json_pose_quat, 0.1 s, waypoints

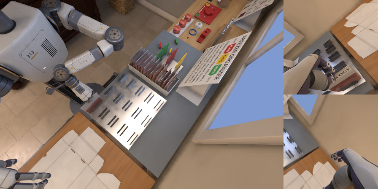R 450 -401 465, 0 0 -100, 100 0 0, 96, tips 15 -12 123, 21 106 124, 4 106 125, -13 107 122, -28 104 102. L 346 -101 154, 0 0 -100, -95 30 0, 0, tips 15 -42 124, 24 -52 125, 7 -52 125, -10 -42 56, -22 -42 51. Base. Camera 730 -209 906, -12 33 -94, 93 37 1
{"right": {"position": [0.450, -0.401, 0.465], "rotation": [0.000, -0.707, -0.707, 0.000], "gripper": 0.096, "thumb": [0.015, -0.012, 0.123], "index": [0.021, 0.106, 0.124], "middle": [0.004, 0.106, 0.125], "ring": [-0.013, 0.107, 0.122], "little": [-0.028, 0.104, 0.102]}, "left": {"position": [0.346, -0.101, 0.154], "rotation": [0.001, 0.591, -0.807, 0.001], "gripper": 0.000, "thumb": [0.015, -0.042, 0.124], "index": [0.024, -0.052, 0.125], "middle": [0.007, -0.052, 0.125], "ring": [-0.010, -0.042, 0.056], "little": [-0.022, -0.042, 0.051]}, "base": [0.000, 0.000, 0.000]}

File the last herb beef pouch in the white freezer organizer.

{"left": {"position": [0.348, -0.099, 0.210], "rotation": [0.001, 0.590, -0.807, 0.001], "thumb": [0.022, -0.082, 0.097], "index": [0.018, -0.031, 0.114], "middle": [0.004, -0.030, 0.110], "ring": [-0.011, -0.042, 0.057], "little": [-0.021, -0.041, 0.052]}}
